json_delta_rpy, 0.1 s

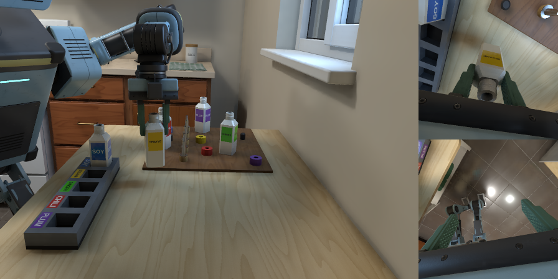R 358 -279 1041, 0 0 -100, 0 -100 0, 110. L 514 207 918, 11 -8 -99, 60 80 0, 43. Base. Camera 1062 -317 1153, -56 76 -32, 80 60 4

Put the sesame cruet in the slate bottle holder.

{"left": {"position": {"x": -17.5, "y": -21.4, "z": 0.3}, "rotation": {"roll": 0.2, "pitch": 0.4, "yaw": -2.6}, "grip": 0.27}}
